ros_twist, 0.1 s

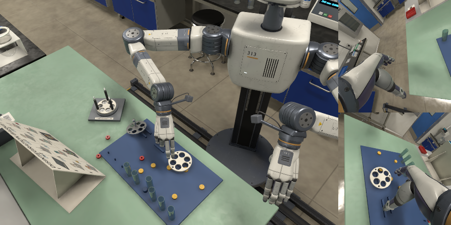R 486 -272 90, 0 0 -100, 91 41 0, 96, tips 15 -12 123, 24 106 124, 7 107 125, -10 41 66, -22 39 60. L 608 112 230, 0 0 -100, -100 0 0, 96, tips 15 12 123, 21 -106 124, 4 -106 125, -13 -107 122, -28 -104 102. Base. Camera 1084 14 1008, -61 -28 -74, -37 93 -6

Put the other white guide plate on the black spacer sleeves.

right_twist: {linear: {x: 0.051, y: 0.123, z: -0.074}, angular: {x: 0.00, y: 0.02, z: 0.05}}
right_gripper: {position: 0.096}
right_thumb: {thumb_x: 0.000, thumb_y: 0.000, thumb_z: 0.000}
right_index: {index_x: 0.000, index_y: 0.000, index_z: 0.000}
right_middle: {middle_x: 0.000, middle_y: 0.000, middle_z: 0.000}
right_ring: {ring_x: 0.000, ring_y: 0.000, ring_z: 0.000}
right_little: {little_x: 0.000, little_y: 0.000, little_z: 0.000}
left_twist: {linear: {x: 0.000, y: 0.000, z: 0.000}, angular: {x: 0.00, y: 0.00, z: 0.00}}
left_gripper: {position: 0.096}
left_thumb: {thumb_x: 0.000, thumb_y: 0.000, thumb_z: 0.000}
left_index: {index_x: 0.000, index_y: 0.000, index_z: 0.000}
left_middle: {middle_x: 0.000, middle_y: 0.000, middle_z: 0.000}
left_ring: {ring_x: 0.000, ring_y: 0.000, ring_z: 0.000}
left_little: {little_x: 0.000, little_y: 0.000, little_z: 0.000}
cmd_vel: {linear: {x: 0.000, y: 0.000}, angular: {z: 0.00}}
